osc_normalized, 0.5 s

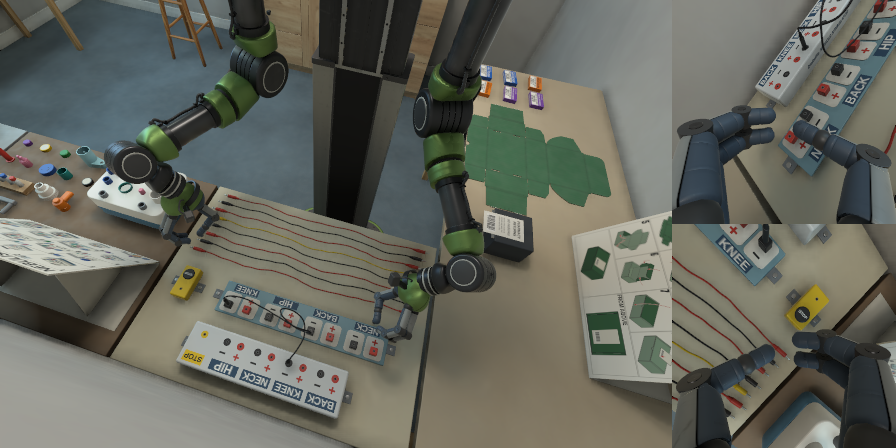R 396 -279 117, 36 10 -93, 74 -64 21, 17, tips 0 -18 129, 12 16 131, -12 17 131. L 473 206 112, 72 -44 -53, -69 -50 -53, 17, tips 0 17 129, 12 -17 131, -12 -16 131. Base. Camera 664 124 810, -52 -10 -85, -28 96 6

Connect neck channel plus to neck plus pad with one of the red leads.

[-0.019, -0.042, -0.134, -0.182, 0.104, 0.409, 0.73, 0.000, 0.000, 0.000, 0.000, 0.000, 0.000, 0.000, 0.000, 0.000, -0.165, 0.173, -0.168, 0.386, 0.359, -0.165, 0.73, 0.000, 0.000, 0.000, 0.000, 0.000, 0.000, 0.000, 0.000, 0.000, 0.000, 0.000, 0.000]
